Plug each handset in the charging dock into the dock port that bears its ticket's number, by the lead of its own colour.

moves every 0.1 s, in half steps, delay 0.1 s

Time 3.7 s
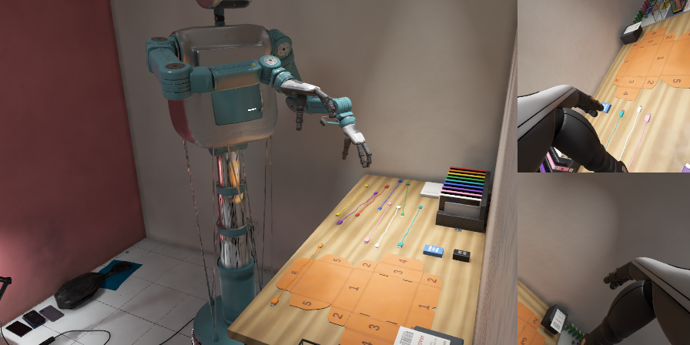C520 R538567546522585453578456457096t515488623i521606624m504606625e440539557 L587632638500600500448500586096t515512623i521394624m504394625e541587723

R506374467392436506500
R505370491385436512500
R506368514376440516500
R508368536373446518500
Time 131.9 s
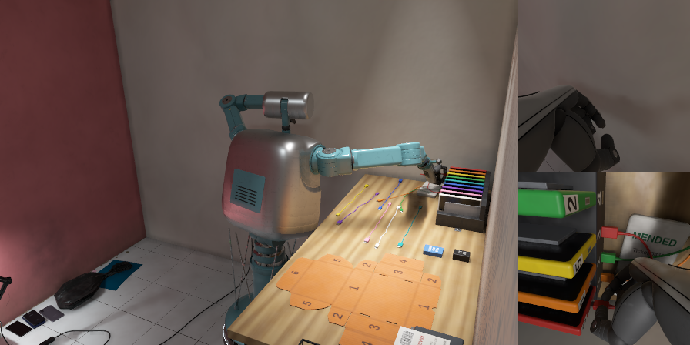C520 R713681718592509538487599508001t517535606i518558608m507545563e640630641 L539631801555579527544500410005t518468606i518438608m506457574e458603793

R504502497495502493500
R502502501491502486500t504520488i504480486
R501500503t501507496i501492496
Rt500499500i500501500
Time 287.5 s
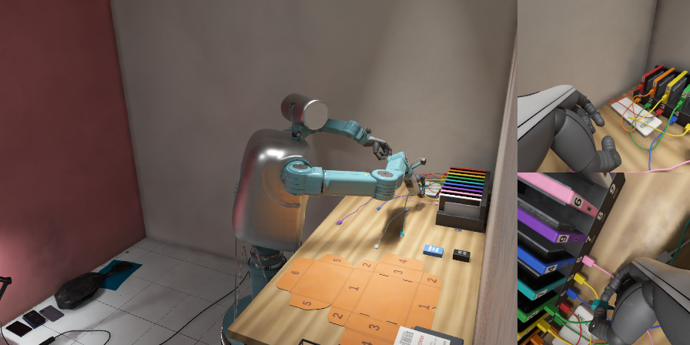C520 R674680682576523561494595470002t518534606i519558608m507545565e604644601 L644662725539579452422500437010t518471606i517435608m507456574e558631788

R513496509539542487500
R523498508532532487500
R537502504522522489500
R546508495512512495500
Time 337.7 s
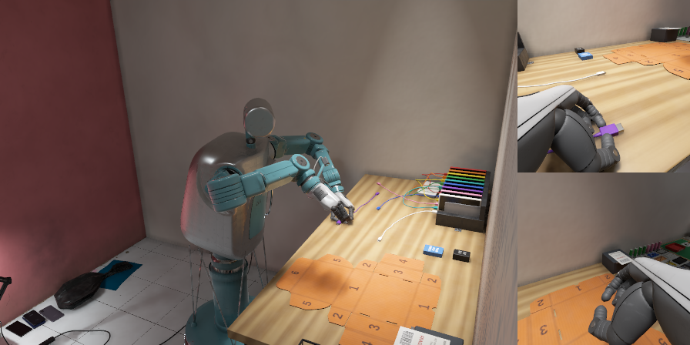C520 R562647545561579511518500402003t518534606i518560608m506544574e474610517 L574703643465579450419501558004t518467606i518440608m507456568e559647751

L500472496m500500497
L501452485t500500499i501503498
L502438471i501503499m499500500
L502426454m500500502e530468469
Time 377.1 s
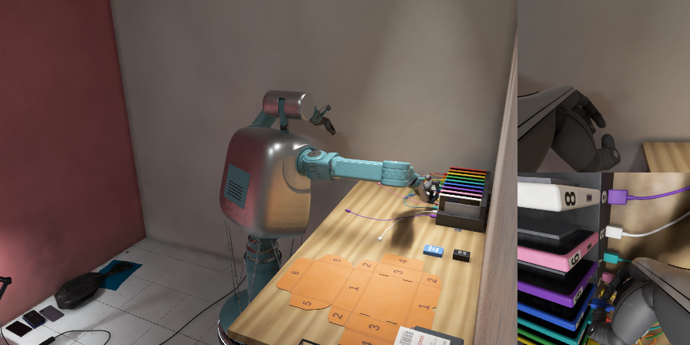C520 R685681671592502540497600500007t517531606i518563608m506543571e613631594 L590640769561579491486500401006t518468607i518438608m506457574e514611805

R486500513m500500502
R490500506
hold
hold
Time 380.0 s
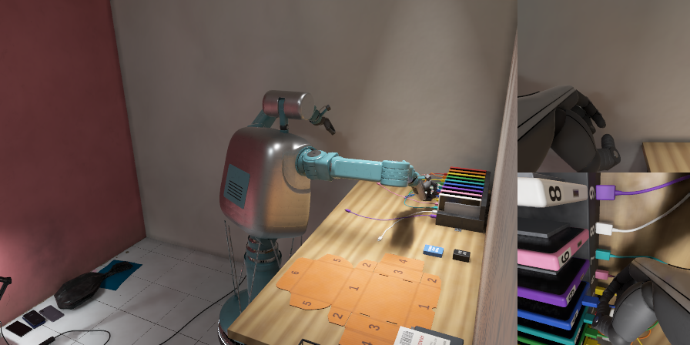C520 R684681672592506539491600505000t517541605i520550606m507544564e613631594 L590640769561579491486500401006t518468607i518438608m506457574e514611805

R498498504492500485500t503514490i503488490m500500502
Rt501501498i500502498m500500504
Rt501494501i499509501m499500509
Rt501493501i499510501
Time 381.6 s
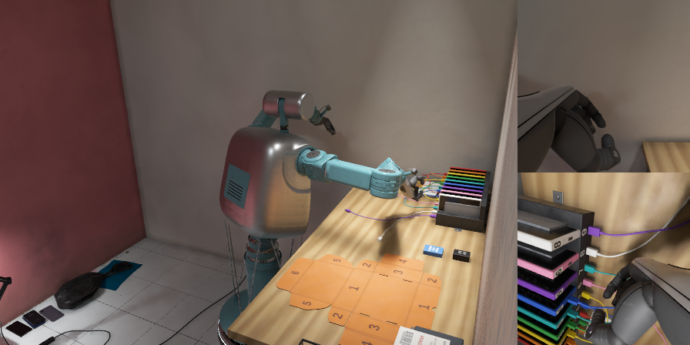C520 R663671663582509556496599489011t518528607i517566608m506544574e597635577 L590640769561579491486500401006t518468607i518438608m506457574e514611805

R473470488472442506500
R474476493470442502500
R476482499469440499500
R475488500468440497500
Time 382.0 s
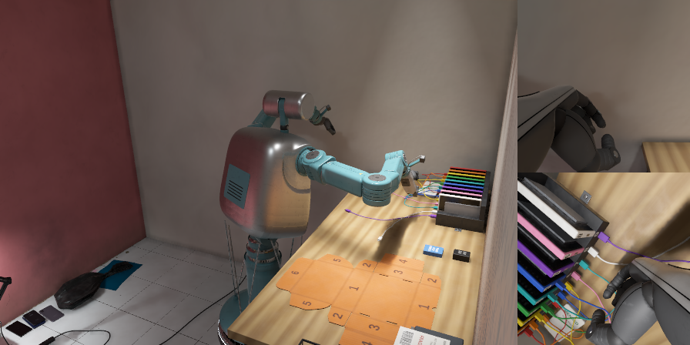C520 R657667662557524579502595470011t518528607i517566608m506544574e591636573 L590640769561579491486500401006t518468607i518438608m506457574e514611805

R476492503468440492500
R474496507470442489500
R475498509472442485500
R473500513473440483500
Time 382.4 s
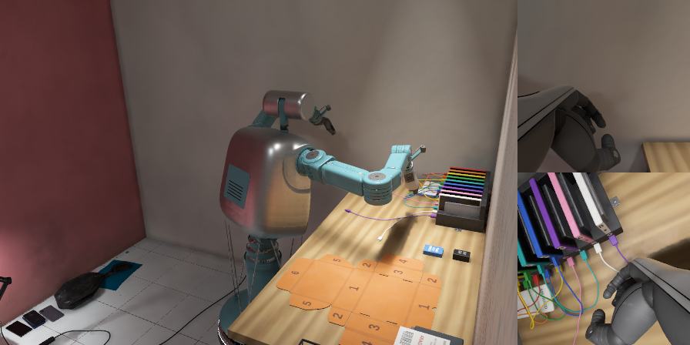C520 R651666663523541589524586454011t518528607i517566608m506544574e592635574 L590640769561579491486500401006t518468607i518438608m506457574e514611805

R472504515476442481500
R472506515478442477500
R471508516481442476500
R471510521482442475500
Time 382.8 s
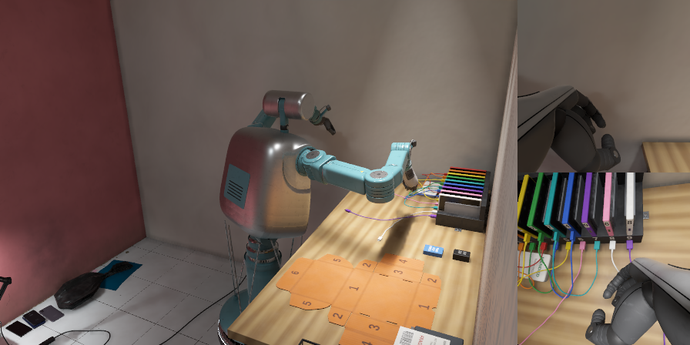C520 R644667666493555583556572458011t518528607i517566608m506544574e594634575 L590640769561579491486500401006t518468607i518438608m506457574e514611805

R469512524485444472500
R468514526488444471500
R467516528493444471500
R466518530495444470500
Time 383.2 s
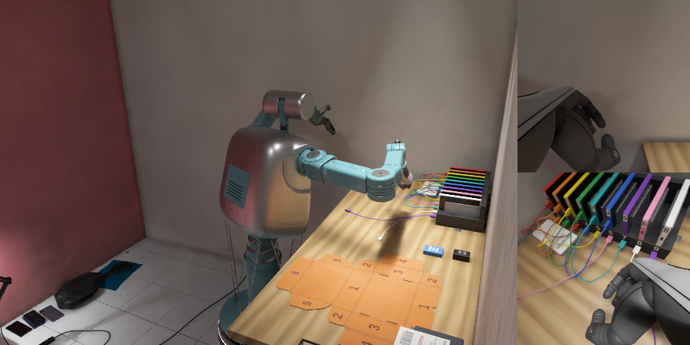C520 R635671671471567568584552484011t518528607i517566608m506544574e596634576 L590640769561579491486500401006t518468607i518438608m506457574e514611805

R466520530498444470500
R466520530502444471500
R468520531506446472500
R468522531509446471500
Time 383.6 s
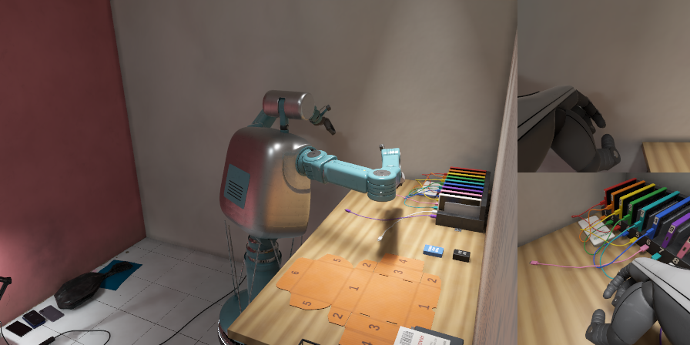C520 R628675676462574556592534517011t518528607i517566608m506544574e596634577 L590640769561579491486500401006t518468607i518438608m506457574e514611805

R466522530511444472500
R469522529512446473500
R472522528515450476500
R473524526515454481500
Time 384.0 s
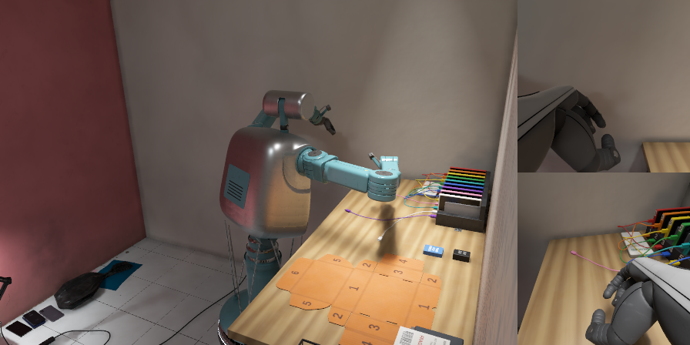C520 R621680682458578546583513554011t518528607i517566608m506544574e597635577 L590640769561579491486500401006t518468607i518438608m506457574e514611805

R473528524513464484500e517498511
R479526518510476490500e517494511
R488514510505488496500
R496504503501496498500
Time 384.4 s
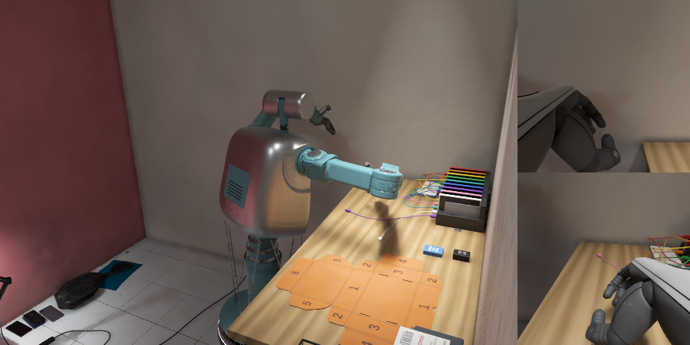C520 R616685687455579542569500573011t518528607i517566608m506544574e600634580 L590640769561579491486500401006t518468607i518438608m506457574e514611805

hold
hold
hold
hold
B494503491
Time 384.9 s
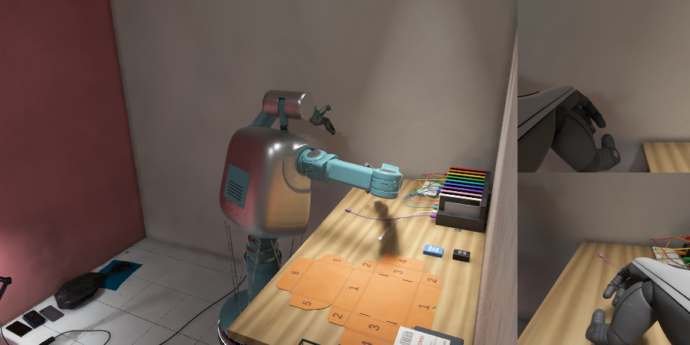C520 R616685687455579542568500573011t518528607i517566608m506544574e601634580 L590640769561579491486500401006t518468607i518438608m506457574e514611805

B482509475
B470516458
B463521449
B463521449
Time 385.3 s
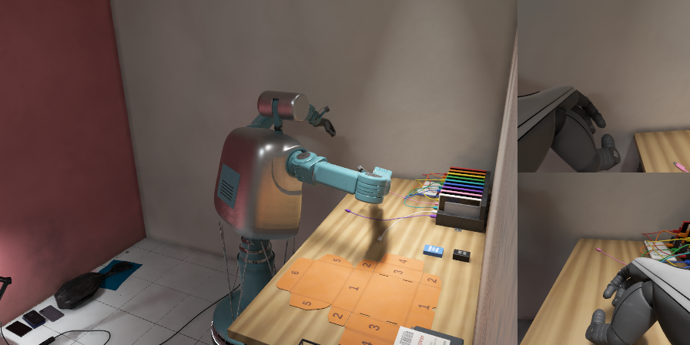C520 R604685672460579547576500565011t518528607i517566608m506544574e577634568 L587640757560579485475500403006t518468607i518438608m506457574e516611801

B470516459
B483509476
hold
hold
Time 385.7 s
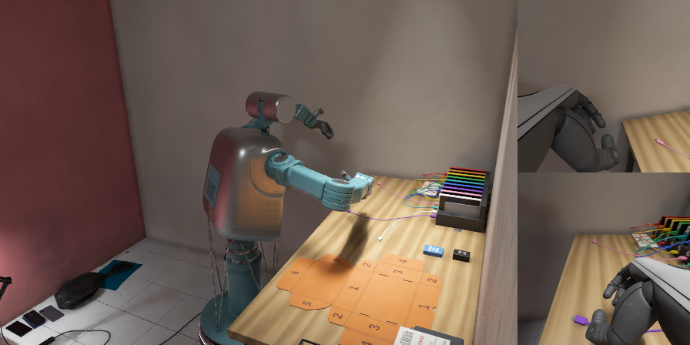C520 R593685662464579550581500558011t518528607i517566608m506544574e558634561 L584640748558579480467501406006t518468607i518438608m506457574e516611798

hold
hold
hold
hold
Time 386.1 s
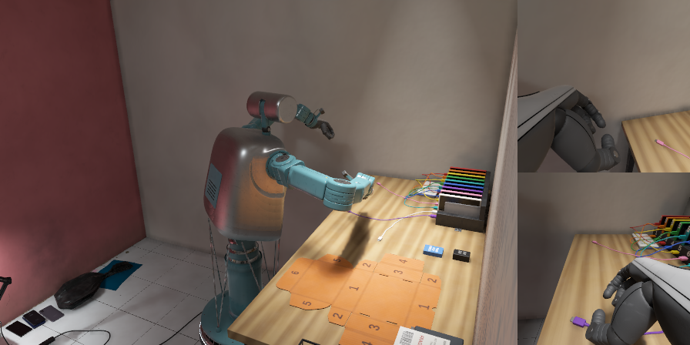C520 R594685663464579550581500559011t518528607i517566608m506544574e559634561 L584640749558579480467500406006t518468607i518438608m506457574e517611799

R491524513
R481550524500498500500
R478562529500496500500
R479560527
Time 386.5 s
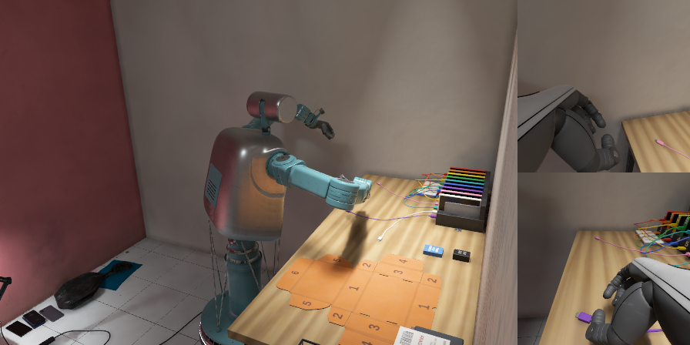C520 R592692666463579549580500559011t518528607i517566608m506544574e561634563 L584640749558579480467500406006t518468607i518438608m506457574e517611799

R483550523500498500500
R487538516
R493526510
R495516504
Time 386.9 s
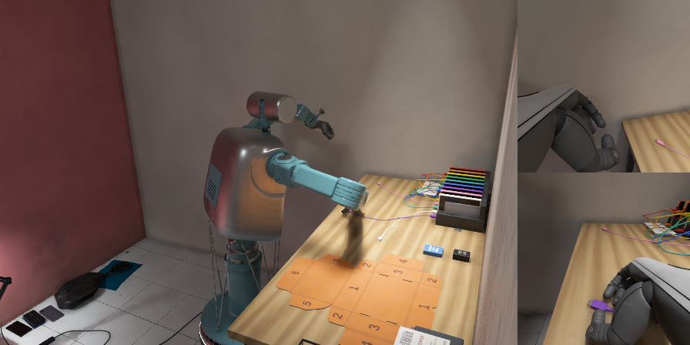C520 R588702670463579549580500561011t518528607i517566608m506544574e567637567 L584640749558579480467500406006t518468607i518438608m506457574e517611799

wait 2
Rt499500500
Rt499503500i500498500
Rt500505500i501496500
hold
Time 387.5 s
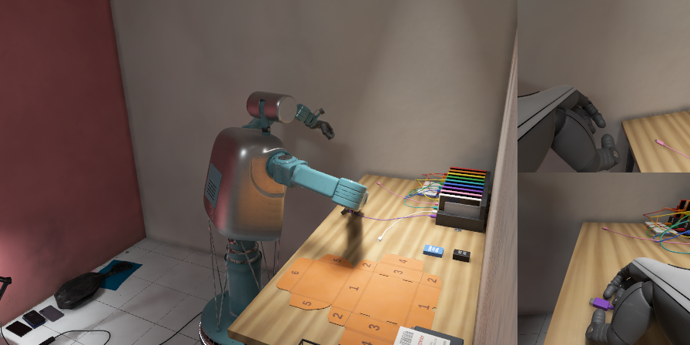C520 R588702671463579549580500560010t518529606i518565607m506544574e568637568 L584640749558579480467500406006t518468607i518438608m506457574e517611799

Ri501496500
Ri500496500
Ri500496500
Rt499502500i500496500
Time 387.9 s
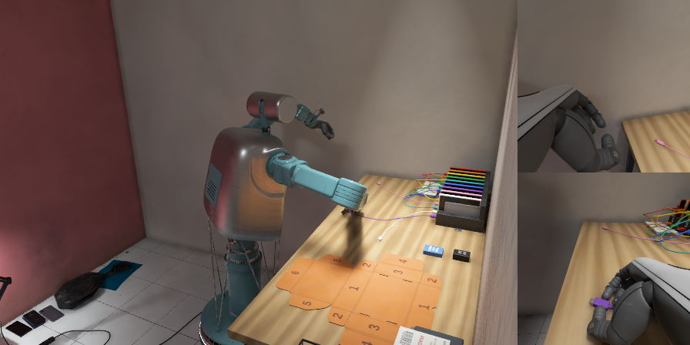C520 R588703671463579549580500560004t519533606i518560607m506544574e568637568 L584640749558579480467500406006t518468607i518438608m506457574e517611799

Rt499503500i500496500
Rt499499500i499500500
Rt499501499i500498499m500500498
Rt500502498m500500497
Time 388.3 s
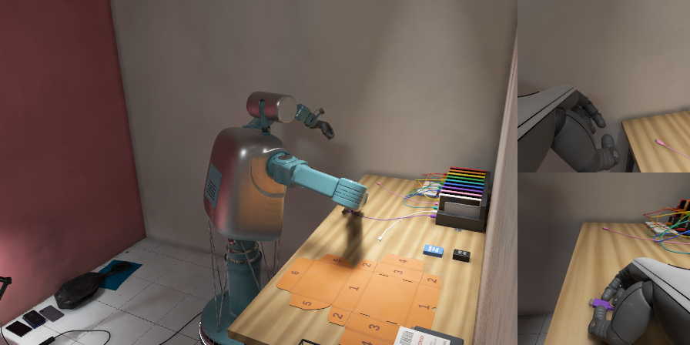C520 R588703671463579549580500560002t518533606i518559607m506544574e568637568 L584640749558579480467500406006t518468607i518438608m506457574e517611799

Rt500503499i501497499m500500497
Rm500500497
Rm500500497
hold
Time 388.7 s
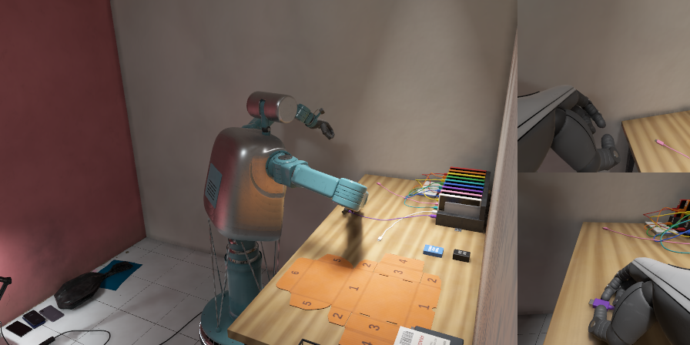C520 R588703671463579549580500560001t518534606i519558607m506544570e568637568 L584640749558579480467500406006t518468607i518438608m506457574e517611799

R501500498t500504499i500496499m500500497
R503490499t500505498i500494498m500500497
R505474498i500495498m500500497
R514456499t500503499i501496498m500500497
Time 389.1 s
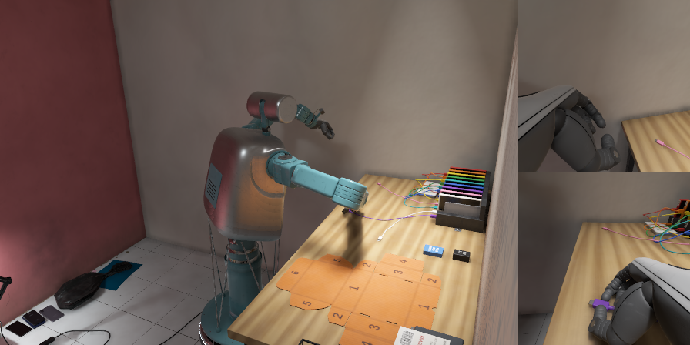C520 R588701671463579549580500560001t518534606i518558608m506544567e568637568 L584640749558579480467500406006t518468607i518438608m506457574e517611799

R526446498499504502500i501497498m500501498
R538446497496516507500m500501499
R543450496493528514500m500500501
R546456495489538521500
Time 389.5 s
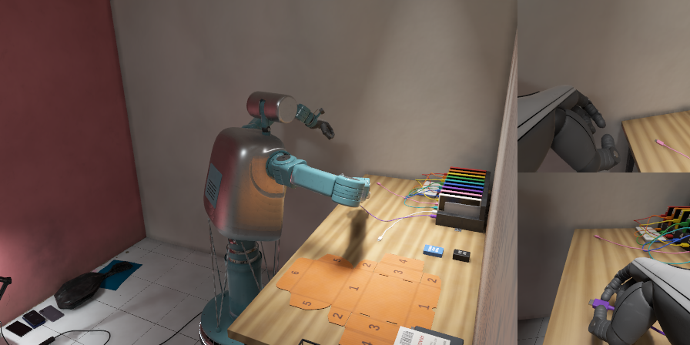C520 R596689670464578551586506551002t518534606i519558608m506544565e567633567 L584640749558579480467500406006t518468607i518438608m506457574e517611799

R548462496489546526500
R547468498489552528500i500496498
R543474496491554529500t500504498m500501499
R540478496495556531500t500505498i500495498m500501498
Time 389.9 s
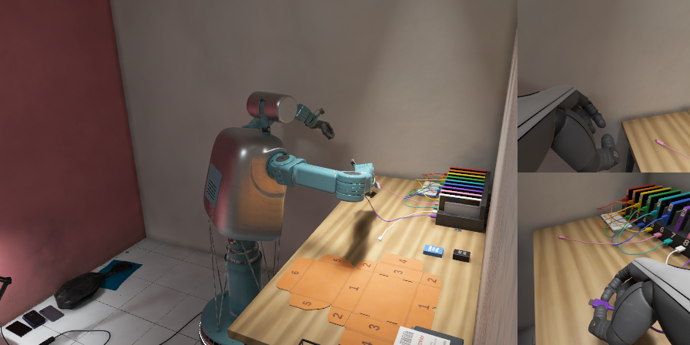C520 R604683669467576556594525522001t518534606i518558608m506544566e569631569 L584640749558579480467500406006t518468607i518438608m506457574e517611799

R540482496497556530500i501494497
R540486496502556530500t500506497m500500498
R539488496505556532500
R538490497508556532500t501507497e517486520
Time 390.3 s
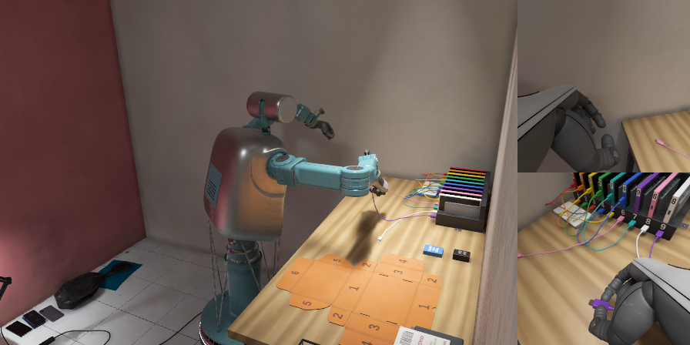C520 R614678669477568569585549480002t518534606i518558608m506545563e574628574 L584640749558579480467500406006t518468607i518438608m506457574e517611799

R538494497511556531500i501493496e514488516
R538496497515556528500e512492516
R539496498517556527500
R539498498519556524500
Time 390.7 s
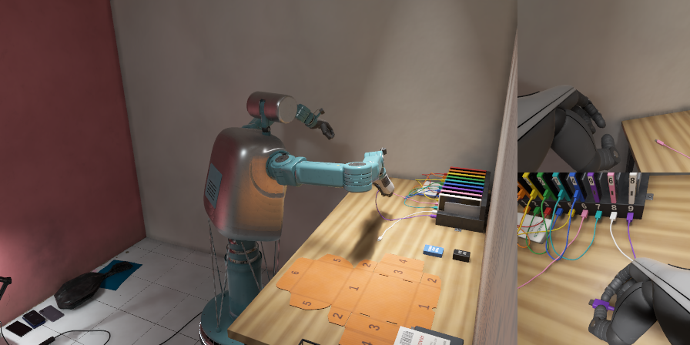C520 R622677669492559580562566458002t518534606i518558608m506545563e576626576 L584640749558579480467500406006t518468607i518438608m506457574e517611799

R539500498522556523500
R540500496524556519500
R540502496527556517500
R539502498529556513500
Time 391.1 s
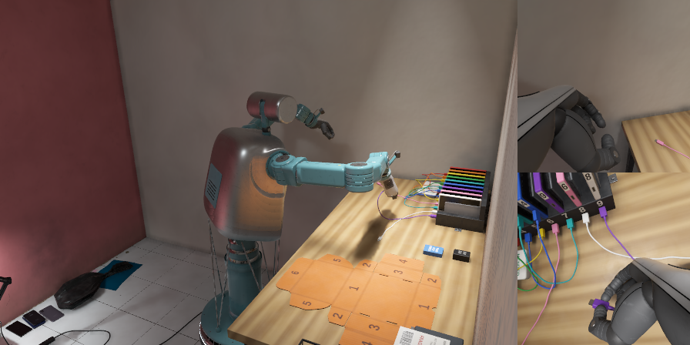C520 R632676669518546587531582451002t518534606i518558608m506545563e578627578 L584640749558579480467500406006t518468607i518438608m506457574e517611799

R539502498530556511500
R539500498529556509500e507506508
R539502498531556505500t500505498i501494497e507504508
R542504497533554502500i501495497
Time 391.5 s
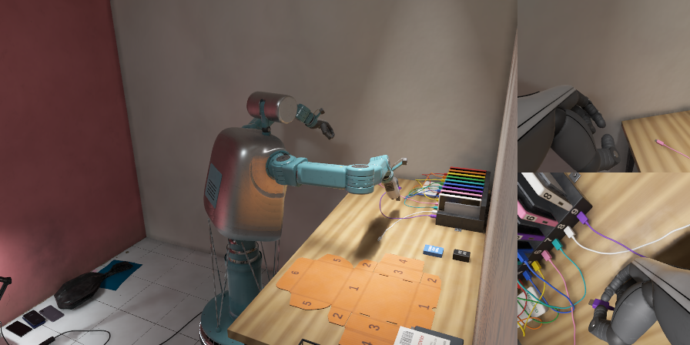C520 R641676668550529581506593463002t518534606i518558608m506545563e579629579 L584640749558579480467500406006t518468607i518438608m506457574e517611799

R544504498532554499500t500504499i501495498
R547504498531556496500t501503499i501497498m500500501
R551506498531554494500m500500502
R556508496527550492500i501496498
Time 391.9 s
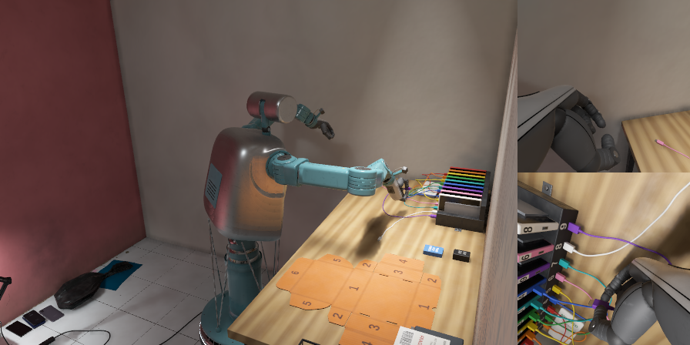C520 R652676667579511560497599485002t518534606i519558608m506545563e581632582 L584640749558579480467500406006t518468607i518438608m506457574e517611799

R562510494523542492500t500503499
R568512491514528494500t500504499e519514533
R573516487506514497500t500505498i500495497m500500499e516504529
R565514485503504499500
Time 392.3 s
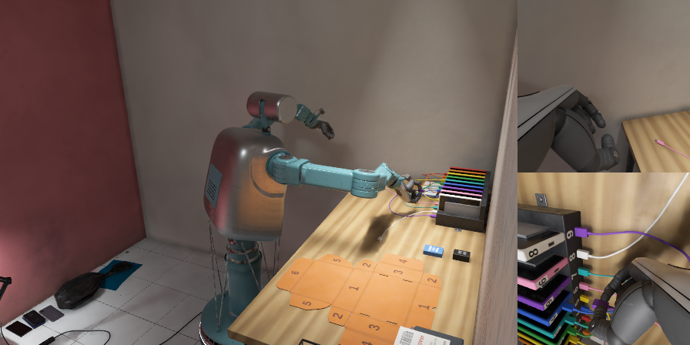C520 R667678665592500539500600499002t518534607i519558608m506545565e586637589 L584640749558579480467500406006t518468607i518438608m506457574e517611799

R550514486t500506497i501494496
R535508489t500505498i501494497m500500499
R522506493t500503499i501496498
Ri501497498m500500501
